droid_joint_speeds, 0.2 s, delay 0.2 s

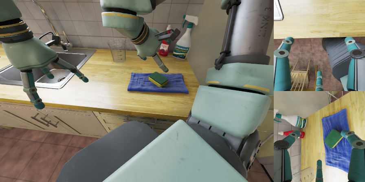R joints -29 146 52 129 -124 141 99, 350 -336 180, 9 -74 -67, -8 67 -74, 125, tips 0 -67 149, 63 36 146, -63 36 146. L joints 120 20 -89 98 -102 119 -64, 428 51 150, 0 0 -100, -21 -98 0, 142, tips 0 83 146, 71 -41 146, -72 -41 147. Torso joints 249. Camera 90 -44 373, 55 -37 -74, -56 -83 0

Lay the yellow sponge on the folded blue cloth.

[0.00, 0.00, 0.00, 0.00, 0.00, 0.00, 0.00, 0.09, 0.000, 0.000, 0.000, 0.000, 0.000, 0.000, 0.000, 0.000, 0.000, 0.00, 0.00, 0.00, 0.00, 0.00, 0.00, 0.00, 0.00, 0.000, 0.000, 0.000, 0.000, 0.000, 0.000, 0.000, 0.000, 0.000, 0.000]
